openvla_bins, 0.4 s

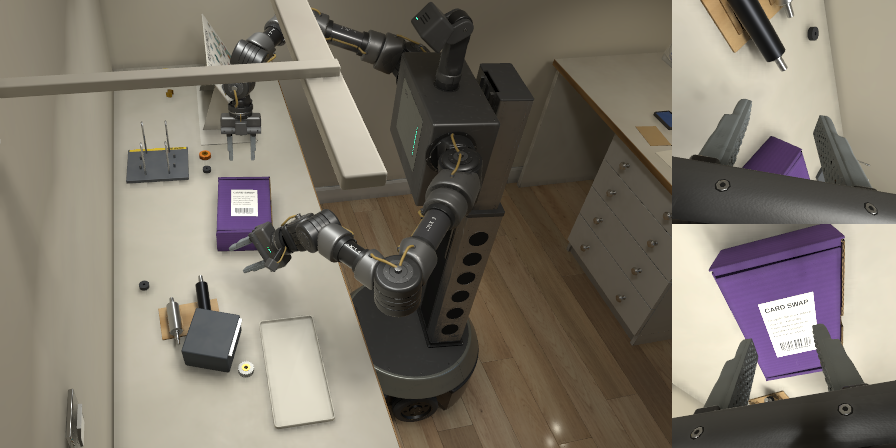R -270 -196 1858, -4 88 47, 99 -3 13, 50. L -239 86 1638, -81 32 49, -49 -83 -26, 56. Base. Camera 1341, 7 -72 -69

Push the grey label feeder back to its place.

128 128 128 128 128 128 116 111 172 94 136 107 58 130 128 128 128
